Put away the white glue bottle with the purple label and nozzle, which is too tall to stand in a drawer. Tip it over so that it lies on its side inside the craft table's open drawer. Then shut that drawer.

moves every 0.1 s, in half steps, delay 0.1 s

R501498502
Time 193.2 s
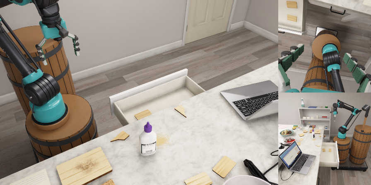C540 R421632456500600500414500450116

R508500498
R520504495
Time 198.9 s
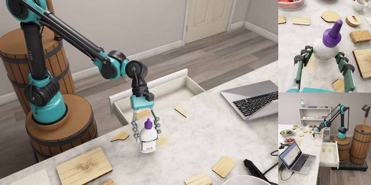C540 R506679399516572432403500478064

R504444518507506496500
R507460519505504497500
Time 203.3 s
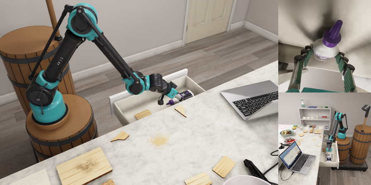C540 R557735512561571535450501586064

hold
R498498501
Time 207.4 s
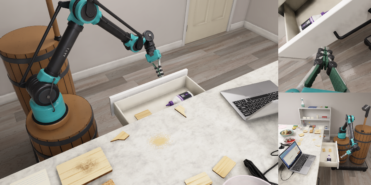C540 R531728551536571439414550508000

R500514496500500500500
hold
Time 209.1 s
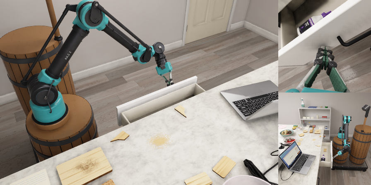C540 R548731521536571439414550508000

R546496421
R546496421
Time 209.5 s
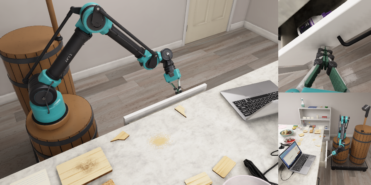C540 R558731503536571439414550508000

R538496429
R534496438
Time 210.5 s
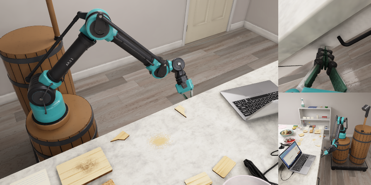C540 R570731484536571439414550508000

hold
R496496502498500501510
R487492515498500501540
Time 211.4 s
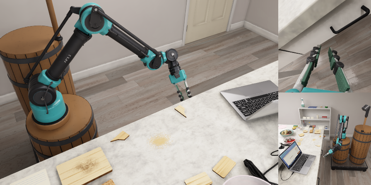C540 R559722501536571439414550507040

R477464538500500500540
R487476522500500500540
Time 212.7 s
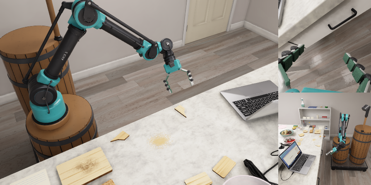C540 R555716509536571439414550507115

done
